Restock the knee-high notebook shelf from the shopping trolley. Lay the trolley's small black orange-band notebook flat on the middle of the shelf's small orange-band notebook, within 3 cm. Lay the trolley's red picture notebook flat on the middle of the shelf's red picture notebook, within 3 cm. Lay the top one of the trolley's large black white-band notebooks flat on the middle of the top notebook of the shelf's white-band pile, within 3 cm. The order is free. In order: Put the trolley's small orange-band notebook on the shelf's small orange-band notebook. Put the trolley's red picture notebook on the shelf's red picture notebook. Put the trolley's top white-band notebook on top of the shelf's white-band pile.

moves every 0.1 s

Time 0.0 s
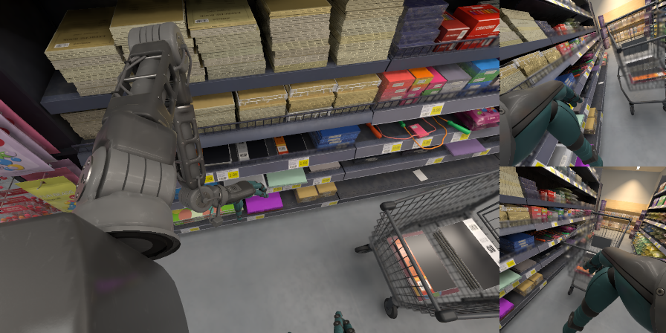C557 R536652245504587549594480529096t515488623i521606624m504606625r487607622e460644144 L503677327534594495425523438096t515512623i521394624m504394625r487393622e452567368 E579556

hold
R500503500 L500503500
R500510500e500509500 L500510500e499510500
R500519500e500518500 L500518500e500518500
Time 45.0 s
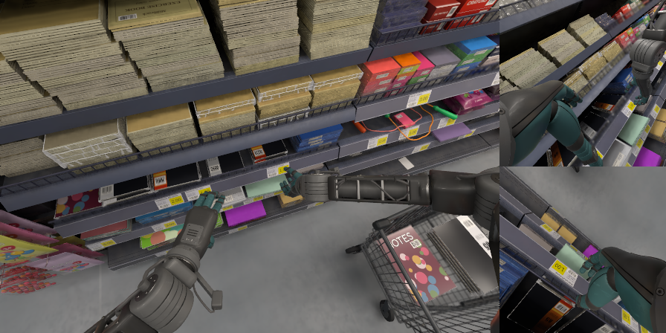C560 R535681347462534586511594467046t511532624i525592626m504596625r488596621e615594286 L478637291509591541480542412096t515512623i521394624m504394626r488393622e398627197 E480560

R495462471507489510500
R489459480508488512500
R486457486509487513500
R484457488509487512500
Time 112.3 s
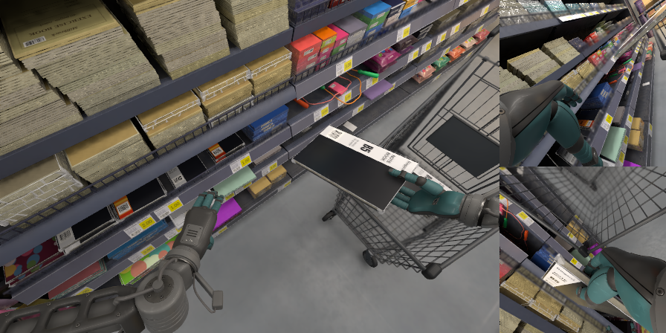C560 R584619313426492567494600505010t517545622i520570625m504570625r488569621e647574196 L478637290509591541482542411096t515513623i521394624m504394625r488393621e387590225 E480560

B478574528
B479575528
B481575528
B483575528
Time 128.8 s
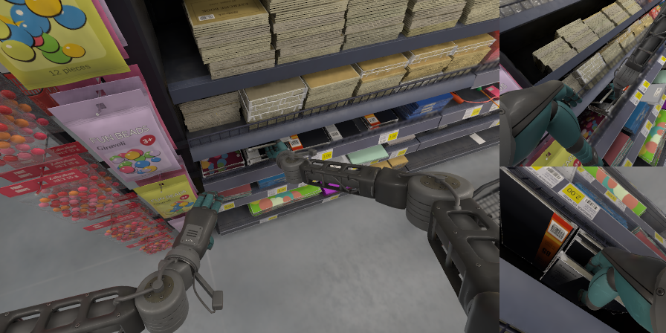C560 R522677386467492594498600508033t511536622i519585626m504584628r489583623e594608291 L478637290509591541482542411096t515513623i521394624m504394625r488393621e383590221 E480560

R500500501500500499500t498492501i497515498m502516500r504515499
R500500501t499500501i499515498m501514499r502515498
Rt501504501i501510499m500512498r499515497
Rt502504501i502504500m499506496r497507499
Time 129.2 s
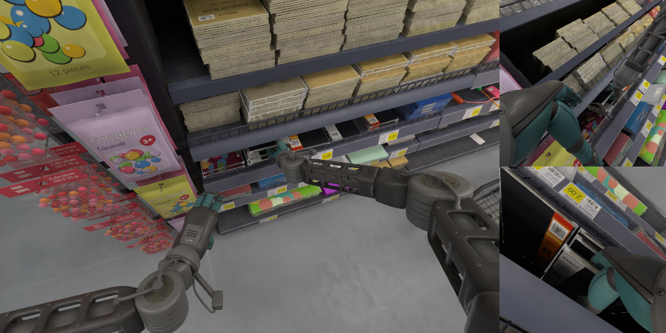C560 R522677386467492594499600508054t510531623i518601624m505599628r491601621e594608292 L478637290509591541482542411096t515513623i521394624m504394625r488393621e383590221 E480560

Rt502503500i502500500m498506496r497500500
Rt501503500i501498501m498506496r498496501
R501505497500499500500m498506496
Rm499506496
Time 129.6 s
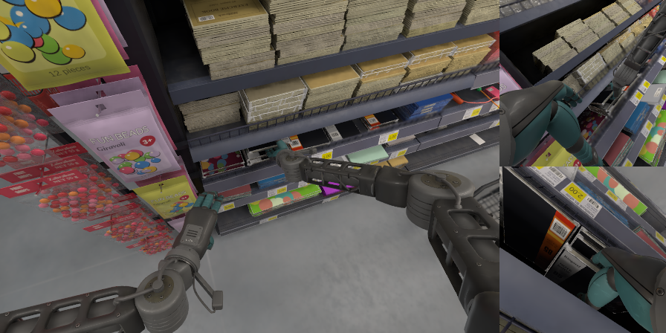C560 R522676387467492594499600508050t511536623i520601625m503600626r488601621e594607292 L478637291509591541482542411096t515513623i521394624m504394625r488393621e383590221 E480560

Ri500497501m500505496
Ri500496501m501506498
Ri500496501m502507499
Rm502508500
Rm502506500
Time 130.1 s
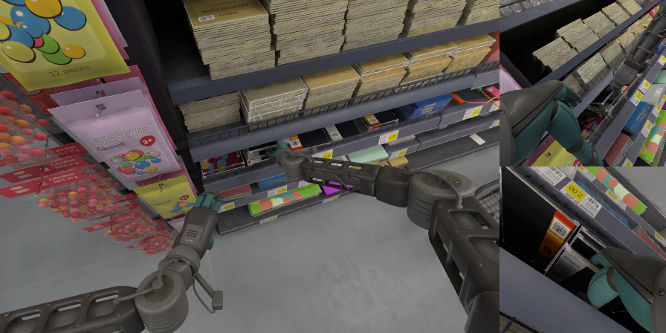C560 R522676387466493594498600507048t512536623i520599625m505600626r488600621e594607292 L478637291509591541482542411096t515513623i521394624m504394625r488393621e383590221 E480560

R501506496498500499500m502506501
R501506497494501498500i500498500m501505500
R502505495492501498500m499505499
R503504490493500498500i499500499m497503497
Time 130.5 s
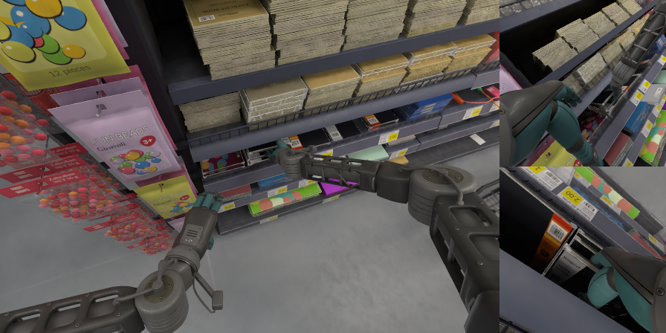C560 R522677386467501594500600499048t512536623i520598625m505600627r488600621e593605293 L478637291509591541482542411096t515513623i521394624m504394625r488393621e383590221 E480560

R504502485496500498500i499502499m496503497
R505502482i499503499m496504496
R506502479i500499501m497504497
R506503479i501494502m499504498
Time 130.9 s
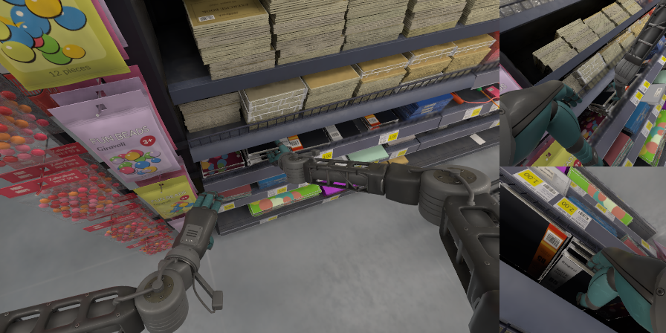C560 R524678379467503594501600497050t512536623i519601624m501602623r488601621e598603292 L478637291509591541482542411096t515513623i521394624m504394625r488393621e383590221 E480560

R507503477i501498501m502504500
R506499479i501497501m503499502r501498500
R505498484i501497501m503497502r500499500
R502499493i501498501
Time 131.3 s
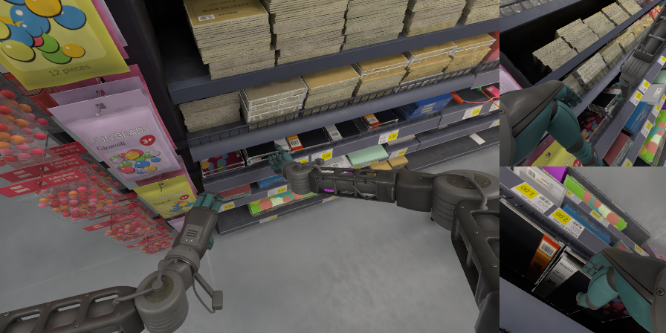C560 R526678372467503594501600497048t512536623i520598626m504601625r488599621e603603290 L478637290509591541482542411096t515513623i521394624m504394625r488393621e383590221 E480560

Ri501501500m500498501r499501500
hold
R500500500i500502499
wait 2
R501501499
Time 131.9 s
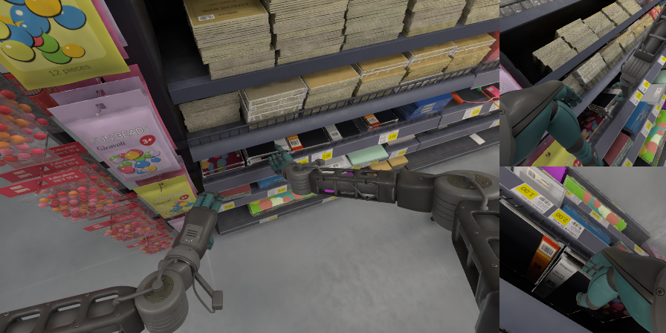C560 R526678372467503594501600497049t512536623i521600625m504600626r487600621e604603290 L478637290509591541482542411096t515513623i521394624m504394625r488393621e383590221 E480560

hold
hold
hold
hold
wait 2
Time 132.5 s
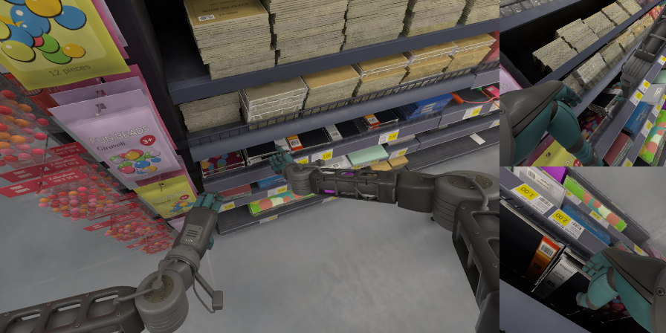C560 R526678371467503594501600497049t512536623i521600625m504600626r487600621e604603289 L478637290509591541482542411096t515513623i521394624m504394625r488393621e383590221 E480560

R504500489
R508500477
R514501464
R517500456
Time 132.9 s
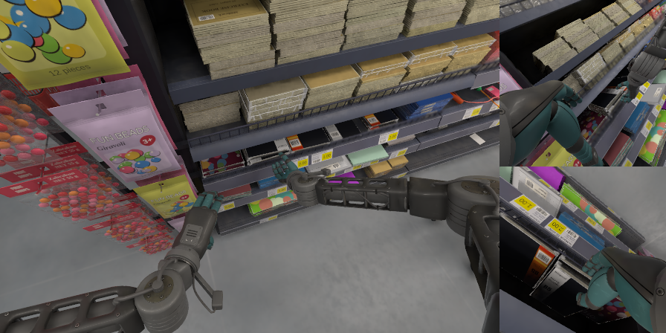C560 R530678361467503594501600497049t512536623i521600625m504600626r487600621e609603286 L478637290509591541482542411096t515513623i521394624m504394625r488393621e383590221 E480560

R518500452
R517500453500500500500
R515500458e520493487
R513500464
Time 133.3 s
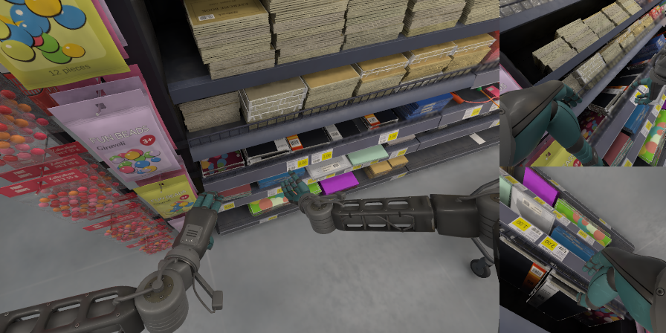C560 R537678342467504594501600496049t512536623i521600625m504600626r487600621e619601280 L478637290509591541482542411096t515513623i521394624m504394625r488393621e383590221 E480560

R510500473
R507501481
R504500490
hold
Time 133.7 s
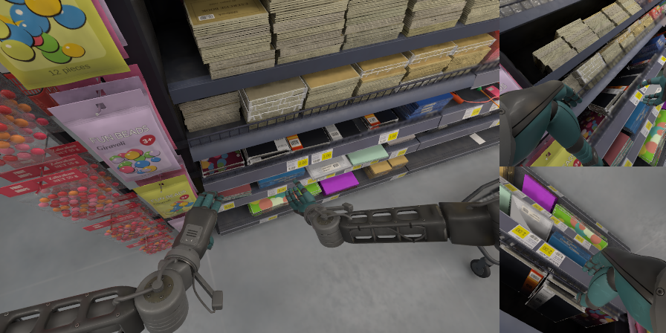C560 R540678335467504594501600497049t512536623i521600625m504600626r487600621e623600277 L478637290509591541482542411096t515513623i521394624m504394625r488393621e383590221 E480560

hold
hold
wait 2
R499500500
hold
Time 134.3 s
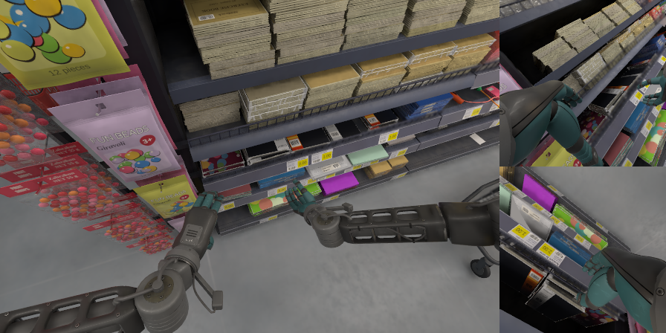C560 R539678335467503594501600497049t512536623i521600625m504600626r487600621e623600277 L478637290509591541482542411096t515513623i521394624m504394625r488393621e383590221 E480560

hold
hold
hold
hold
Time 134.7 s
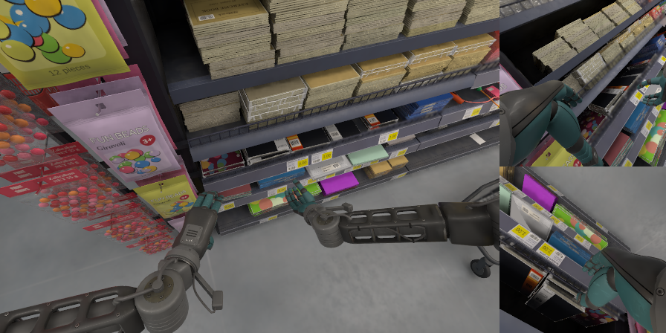C560 R539678335467503594501600497049t512536623i521600625m504600626r487600621e623600277 L478637290509591541482542411096t515513623i521394624m504394625r488393621e383590221 E480560

hold
hold
hold
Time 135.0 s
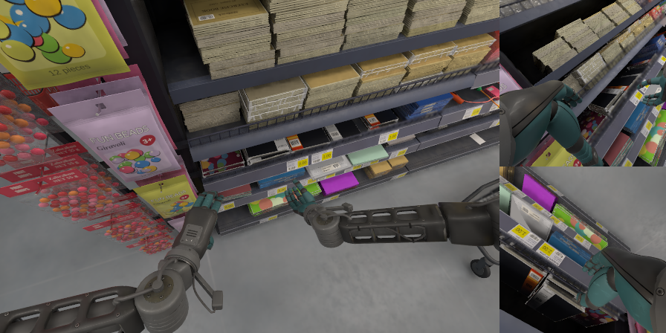C560 R539678335467503594501600497049t512536623i521600625m504600626r487600621e623600277 L478637290509591541482542411096t515513623i521394624m504394625r488393621e383590221 E480560

hold
hold
hold
hold
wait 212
done
